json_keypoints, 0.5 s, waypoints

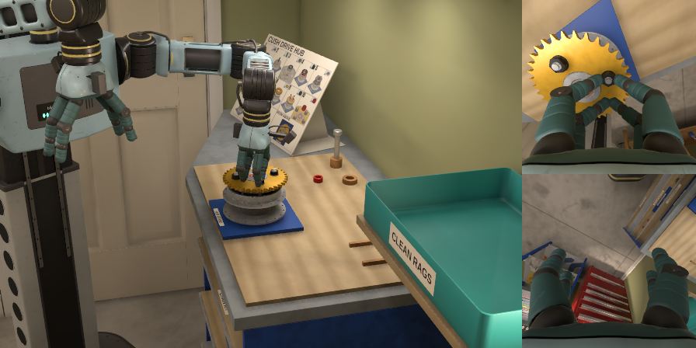R 560 -192 372, 0 0 -100, 0 100 0, 112, tips 19 -66 131, 19 66 131, -19 66 131, -19 -66 131. L 469 253 135, -6 -4 -100, 52 -85 0, 12, tips 19 13 131, 19 -15 131, -19 -5 128, -19 7 128. Base. Camera 1507 -717 785, -66 63 -41, 69 72 0
{"right": {"points": [560.0, -192.3, 492.0, 559.9, -258.2, 372.0, 559.9, -126.5, 372.0], "thumb": [18.6, -65.9, 131.2], "index": [18.6, 65.7, 131.2], "middle": [-18.6, 65.7, 131.2], "ring": [-18.6, -65.7, 131.2]}, "left": {"points": [476.5, 257.8, 255.0, 477.7, 239.7, 135.4, 461.2, 266.5, 135.3], "thumb": [18.8, 13.1, 130.7], "index": [18.6, -14.7, 131.1], "middle": [-18.6, -4.7, 128.3], "ring": [-18.6, 7.1, 128.3]}, "base": [0.0, 0.0, 0.000]}

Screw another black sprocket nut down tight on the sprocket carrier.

{"right": {"points": [560.6, -191.7, 491.8, 560.4, -257.6, 371.8, 560.4, -125.9, 371.7]}, "left": {"points": [479.9, 271.2, 254.1, 466.4, 270.2, 134.4, 481.1, 283.7, 134.3], "thumb": [18.8, 2.6, 126.7], "index": [18.6, 2.7, 123.8], "middle": [-18.6, 2.9, 123.9], "ring": [-18.6, -1.8, 124.3]}, "base": [0.0, 0.2, 0.000]}
